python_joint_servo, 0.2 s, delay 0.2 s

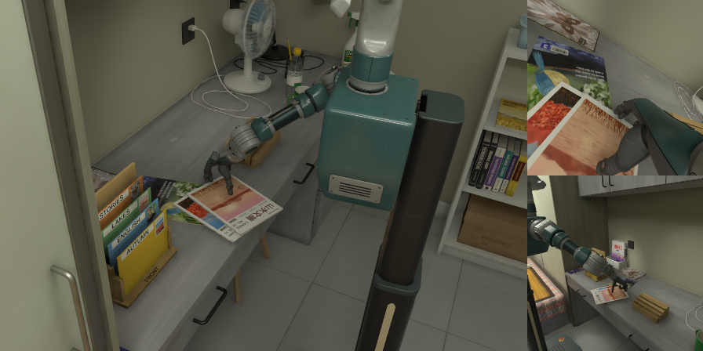R joints 26 62 -63 100 20 -56 86, 465 -324 784, -6 6 -100, 87 -48 -8, 87, tips 15 -5 124, 23 99 125, 7 96 126, -10 40 66, -22 39 60. Torso joints 785. Base. Camera -4 965 1808, 20 -79 -58, -96 -28 6
arm.servo_j([0.455, 1.090, -1.098, 1.746, 0.351, -0.973, 1.505])
arm.gripper.move(0.087)
arm.move_thumb(0.015, -0.005, 0.124)
arm.move_index(0.023, 0.099, 0.125)
arm.move_middle(0.007, 0.096, 0.126)
arm.move_ring(-0.010, 0.040, 0.066)
arm.move_little(-0.022, 0.039, 0.060)
torso.move(0.785)
base.move(0.000, 0.000, 0.000)

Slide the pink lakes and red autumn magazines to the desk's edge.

arm.servo_j([0.510, 1.079, -1.130, 1.683, 0.420, -0.938, 1.454])
arm.gripper.move(0.088)
arm.move_index(0.023, 0.098, 0.125)
arm.move_middle(0.007, 0.099, 0.125)
arm.move_ring(-0.010, 0.041, 0.066)
arm.move_little(-0.021, 0.039, 0.059)
